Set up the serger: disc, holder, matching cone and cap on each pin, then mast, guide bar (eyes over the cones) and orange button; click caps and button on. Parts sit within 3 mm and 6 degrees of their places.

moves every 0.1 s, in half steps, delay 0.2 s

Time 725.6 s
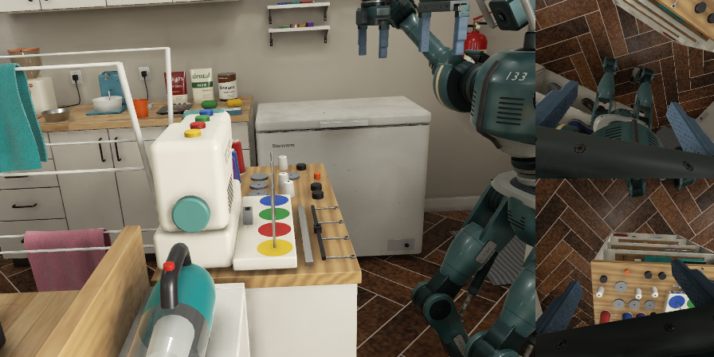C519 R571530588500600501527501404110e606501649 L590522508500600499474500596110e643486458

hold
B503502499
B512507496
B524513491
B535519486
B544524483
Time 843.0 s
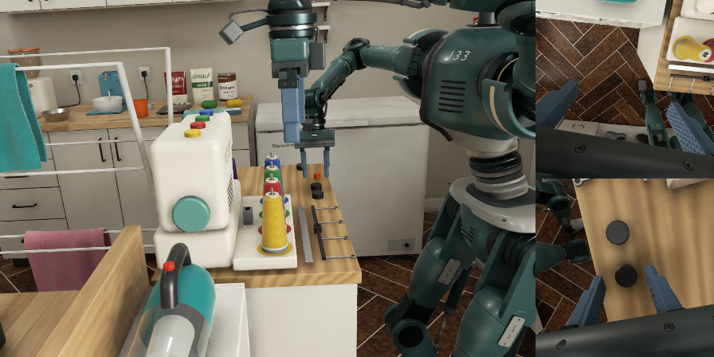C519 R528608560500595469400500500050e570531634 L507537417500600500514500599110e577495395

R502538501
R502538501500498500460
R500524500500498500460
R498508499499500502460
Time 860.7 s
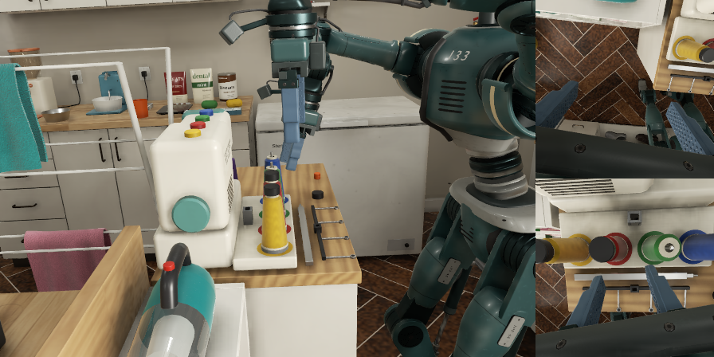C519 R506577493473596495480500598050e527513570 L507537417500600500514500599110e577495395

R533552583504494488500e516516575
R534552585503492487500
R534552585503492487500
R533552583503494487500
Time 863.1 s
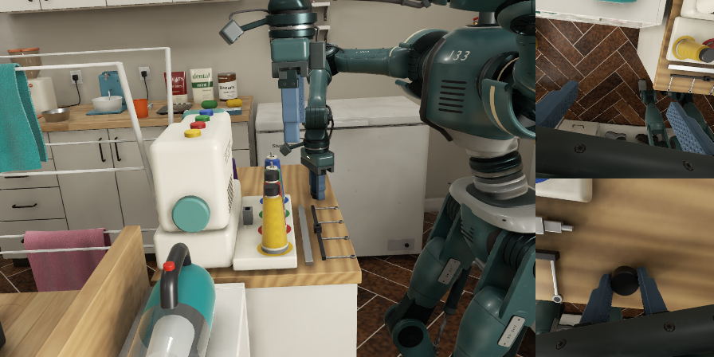C519 R527617546501600500465500594031e542533613 L507537417500600500514500599110e577495395

R498472496500512500500
R491454482500522500500
R484442469501530498500
R477438453501534498500e474468466
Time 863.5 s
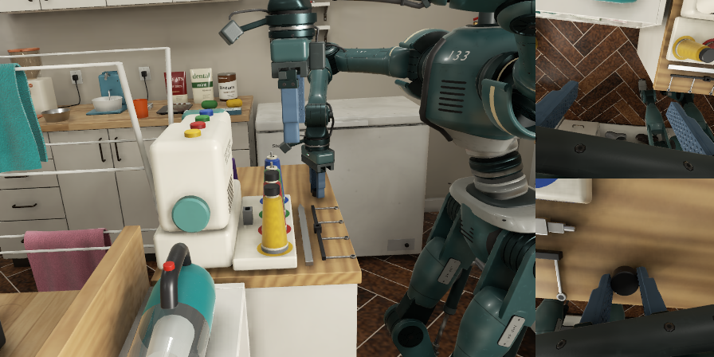C519 R527615546500600500469500595031e542532614 L507537417500600500514500599110e577495395

R471440440500536500500e466468449
R468440435500536500500e466470444
R468440435500536500500e470470448
R468440435500536500500e473470444
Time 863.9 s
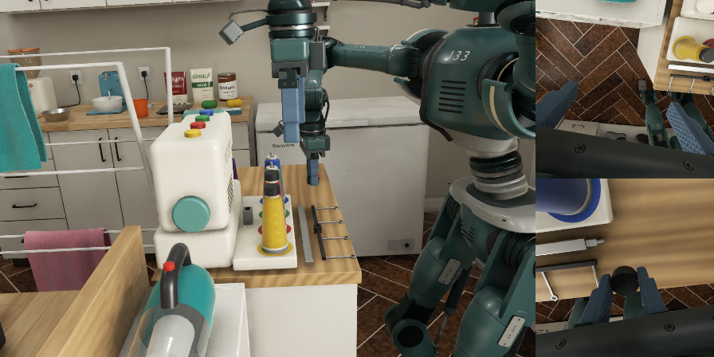C519 R523602536500600500493500600031e538526607 L507537417500600500514500599110e577495395

R468440435500536500500e477470445
R469440436500536500500e480470442
R468442438500536500500e482472439
R465442438500536500500e487470440
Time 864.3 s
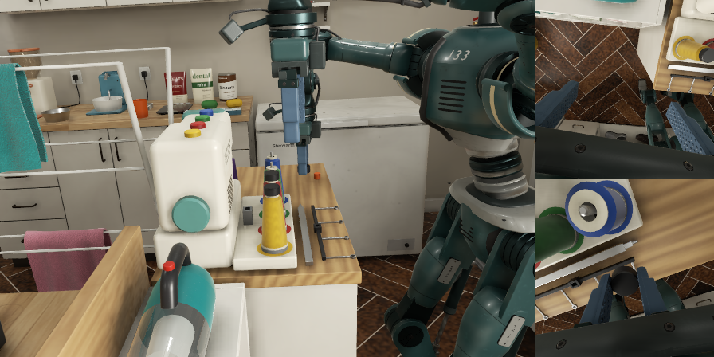C519 R516589523501600501520499598031e532519594 L507537417500600500514501599110e577495395

R463446441500536500500
R455456453499536502500
R448470468499534502500
R451484484500526500500
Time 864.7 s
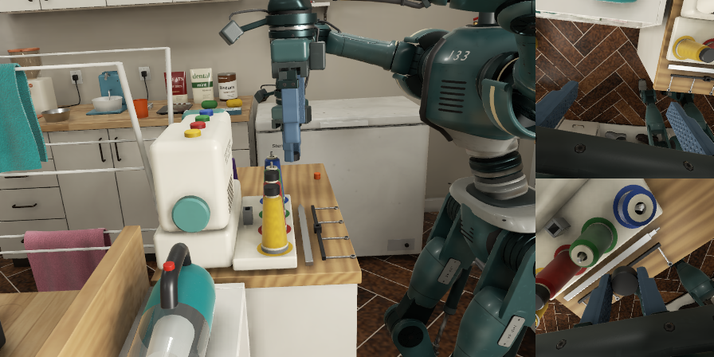C519 R508577509501600501545499589031e529513581 L507537417500600500514500599110e577495395

R461492494500518500500
R476498498500510500500
R486500501
R494502501499502502500
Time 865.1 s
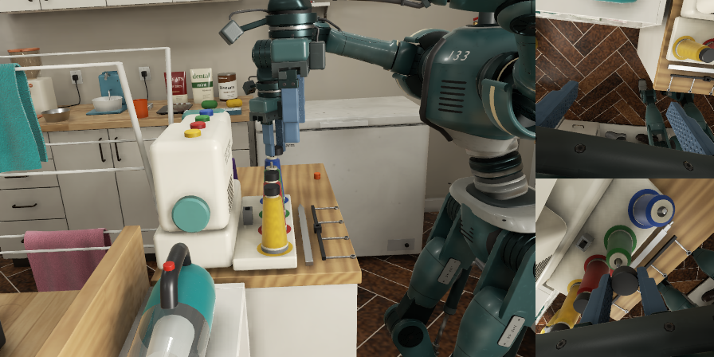C519 R499573505501600500562499578031e527512574 L507537417500600500514500599110e577495395

hold
hold
hold
R500510500502500501500
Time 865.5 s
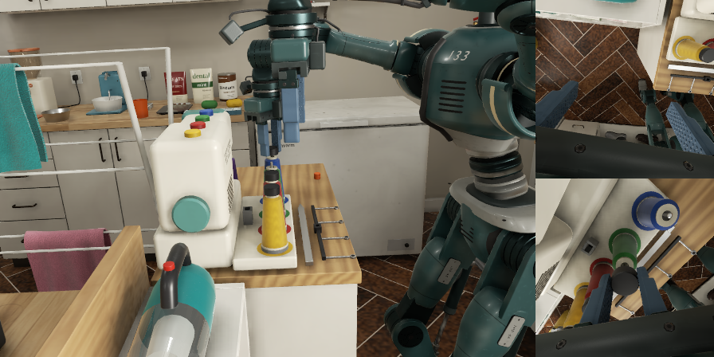C519 R497573505500600500564500577031e527513573 L507537417500600500514500599110e577495395

R500522500
R501528498
R501526498501498498500
R500526500
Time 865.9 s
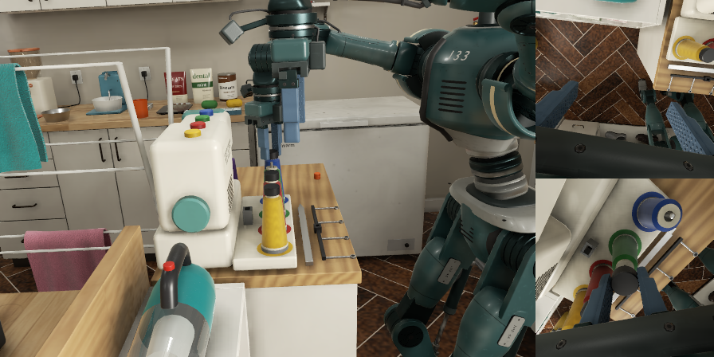C519 R497576505500600500564500576031e527513573 L507537417500600500514500599110e577495395

R500530500500500500500
R501542498
R501534498
R501534498
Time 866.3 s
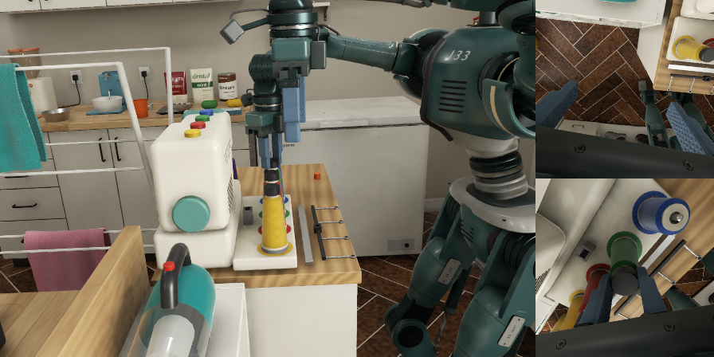C519 R497580505500600501564499577031e526516573 L507537417500600500514500599110e577495395

hold
hold
R501524498
R501514498
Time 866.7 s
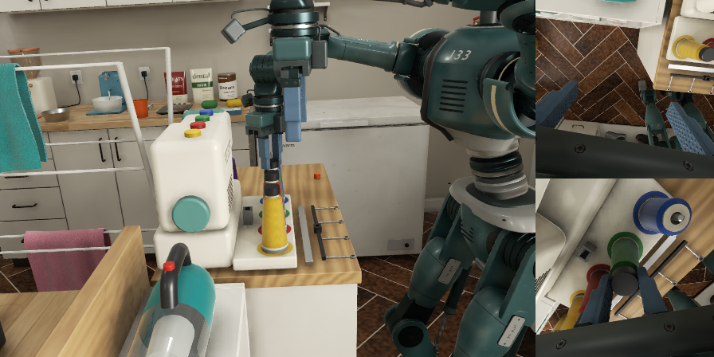C519 R497581505499600501564500577031e526516573 L507537417499600500514501599110e577495395

R501504498
R501496498
R501494498
hold
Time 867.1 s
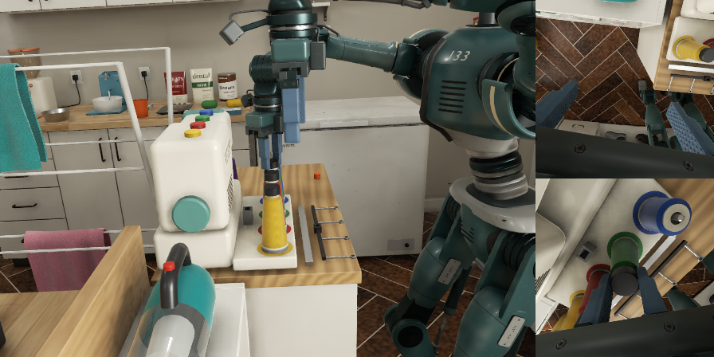C519 R497581505499600501564500577031e526516573 L507537417500600500514500599110e577495395

hold
R501494498501500498520
hold
hold
R500500500
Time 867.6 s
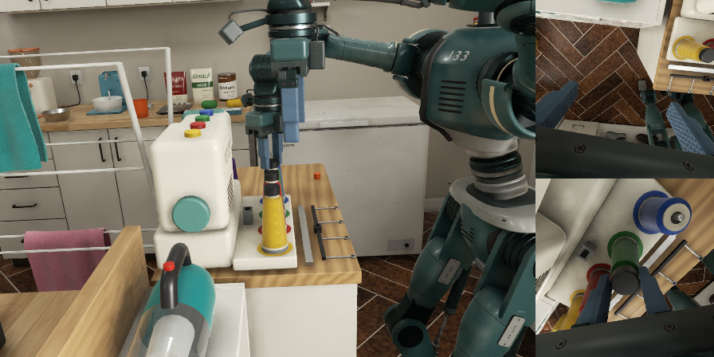C519 R497580505499600501564500577039e526516573 L507537417500600500514500599110e577495395

hold
hold
R502494501
R499478504
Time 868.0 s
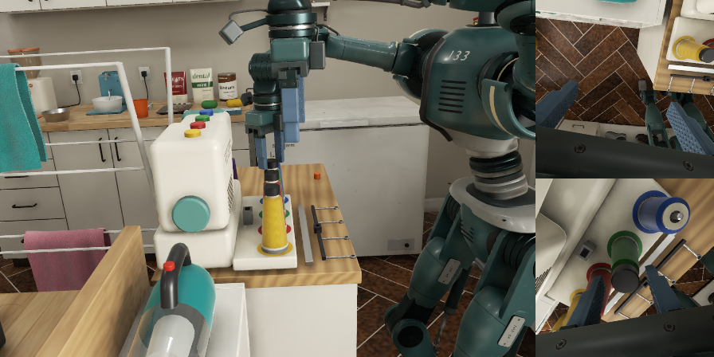C519 R497580505500600501564499577051e526516573 L507537417500600500514500599110e577495395

R497466523500506500500
R494464552500516500500
R494474580500524500500
R490488598500530500500
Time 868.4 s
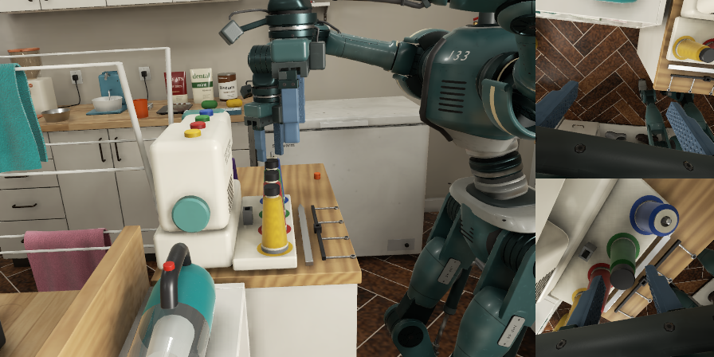C519 R497575508500600501566499575051e527514574 L507537417500600500514500599110e577495395

R488502604500532500500
R485510604500534500500
R479520596500534500500
R470534584500536500500e520510545
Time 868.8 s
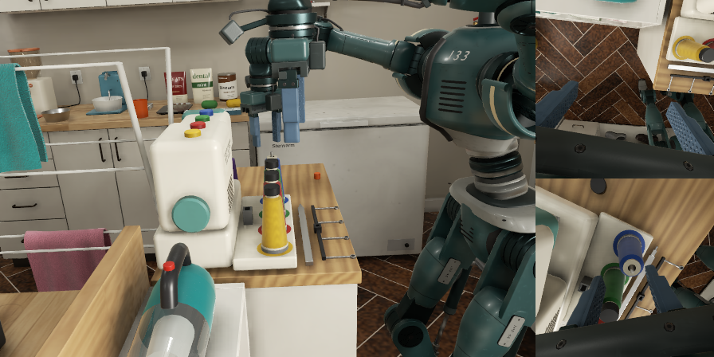C519 R494573528500600501581500559051e532513590 L507537417500600500514500599110e577495395

R461552564500536500500e508520525
R455566546500536500500e493528502
R449580528501536498500e484538487
R445588514500534500500
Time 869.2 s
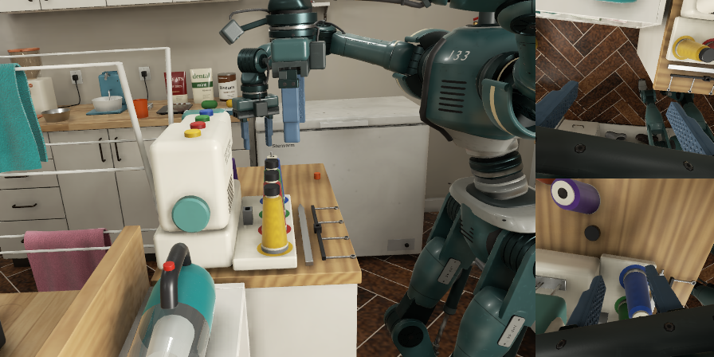C519 R487581544500600500594500535051e536516601 L507537417500600500514500599110e577495395

R447590505500532500500
R449584502502528501500
R456570500500524503500
R470550499499516502500
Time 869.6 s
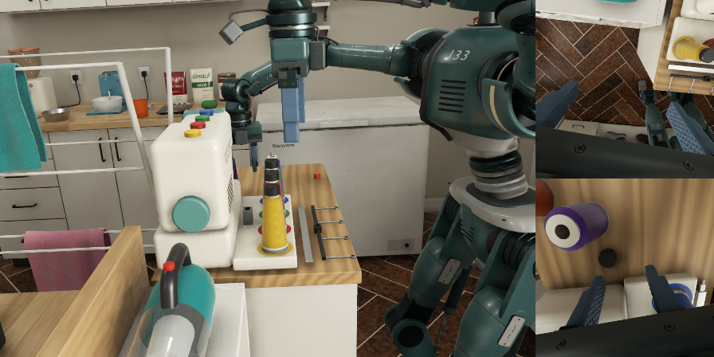C519 R476600547501600500599499511051e531525596 L507537417500600500514500599110e577495395

R483528499499510502500
R493510499
hold
hold
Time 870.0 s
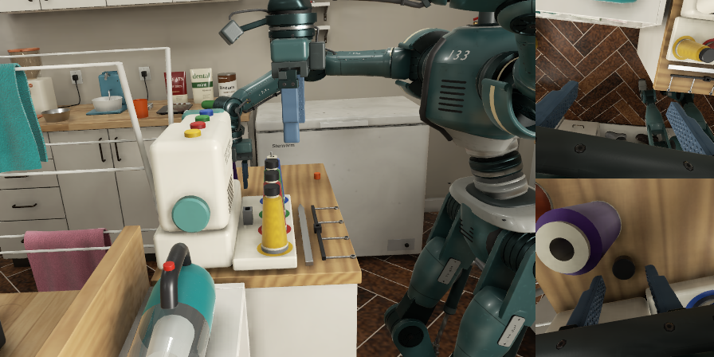C519 R470609547500600500600500500051e528532590 L507537417500600500514500599110e577495395

R500508500
R500520500
R500530497
R500536497
R500532500
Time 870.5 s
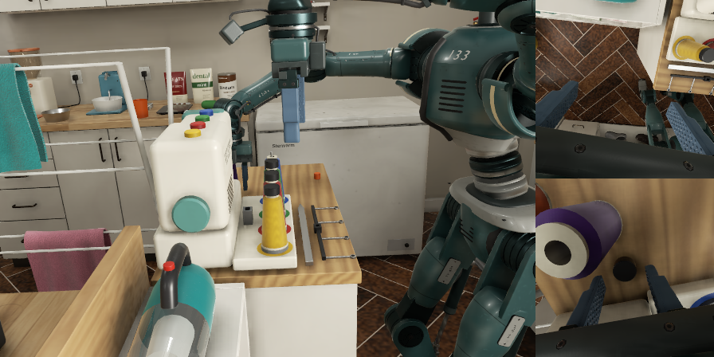C519 R470611547500600500600500500051e528533589 L507537417500600500514500599110e577495395

R502524501502500501460
R500514500502500501460
R500506500500500500460
R499502502500500500460
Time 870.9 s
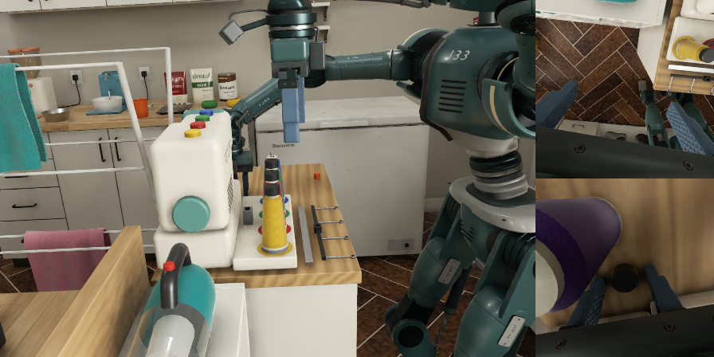C519 R470617547500600500600500500050e528536588 L507537417500600500514500599110e577495395

hold
hold
R500502500
hold
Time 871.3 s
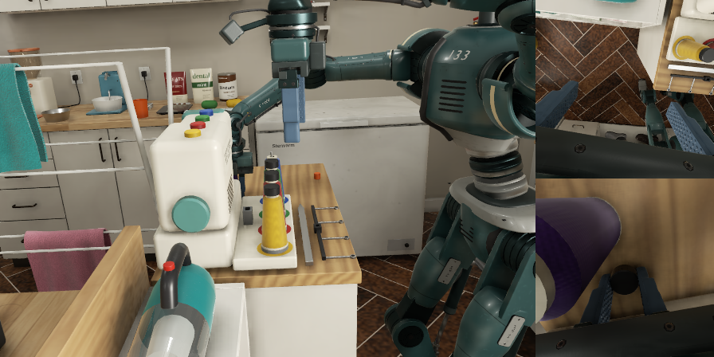C519 R470618547500600501600500500030e528537588 L507537417500600500514500599110e577495395

hold
R500488500500494500500
R503474500500488500500
R511450499500480500500
R521436499500472500500
R530426498500466500500
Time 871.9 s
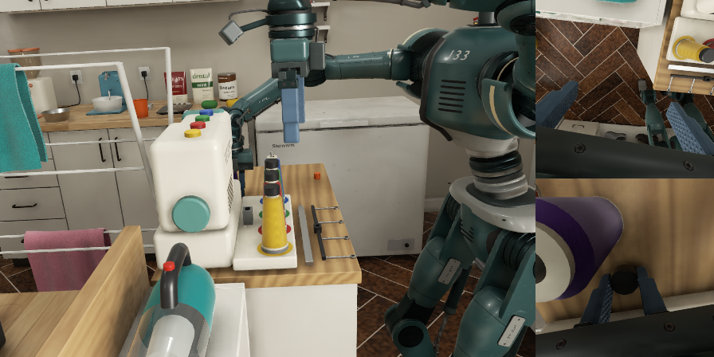C519 R471614547500600501600500506030e528535589 L507537417500600500514500599110e577495395

R540424499500464497500
R544422497500464497500
R544424497500464500500e522456530
R542426496500462500500e521456525
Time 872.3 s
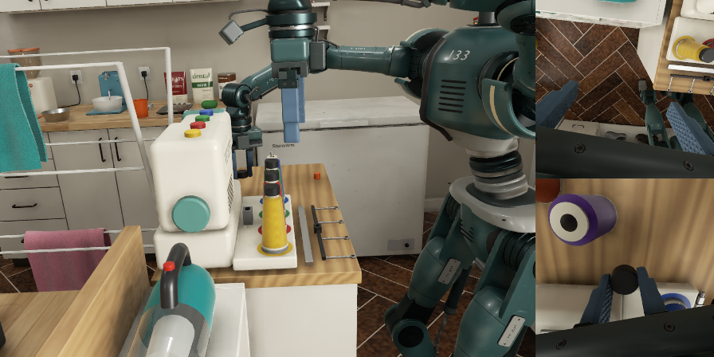C519 R478598547500600500595500531030e531527595 L507537417500600500514500599110e577495395

R542432490500462497500
R539438480500464497500
R537448473501464498500
R533458462500464500500
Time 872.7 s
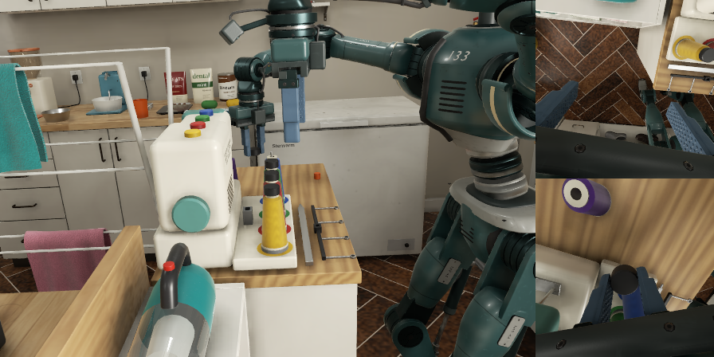C519 R487583545500600500583500556030e535519601 L507537417500600500514500599110e577495395

R529466452500464500500
R525476443500464500500
R522482441500466500500
R516490449498474499500
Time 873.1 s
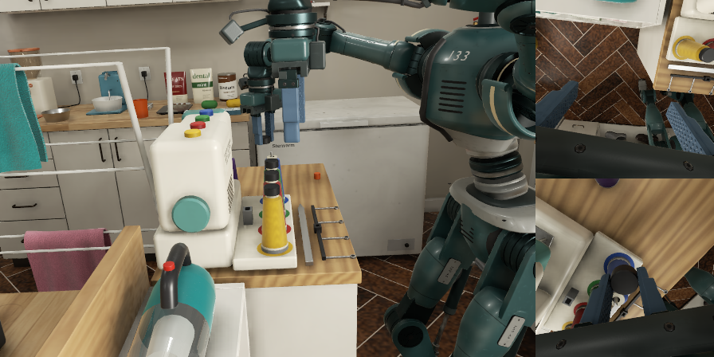C519 R494574537500600501565500576030e536514600 L507537417500600500514500599110e577495395

R512496460498482499500
R506500477500490500500
R503500487500494500500
hold
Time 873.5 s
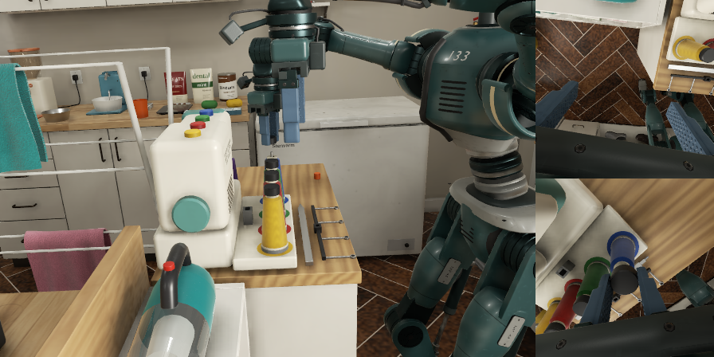C519 R497573527500600500551500586030e533513593 L507537417500600500514500599110e577495395

hold
hold
R501512498
R501524498500502500500
R501528498
